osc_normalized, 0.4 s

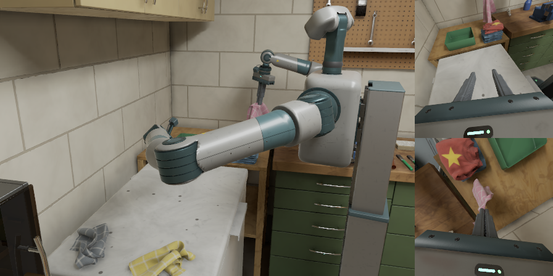R 469 -631 269, 13 -4 -99, 86 -49 14, 2. L 562 111 173, 3 -82 -57, -100 -3 0, 49. Base. Camera -35 1243 665, 38 -87 -30, -91 -40 1

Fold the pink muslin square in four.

[0.086, 0.056, 0.450, -0.009, -0.172, 0.090, 0.97, 0.000, 0.000, 0.000, 0.000, 0.000, 0.000, 0.23, 0.000, 0.000, 0.000]
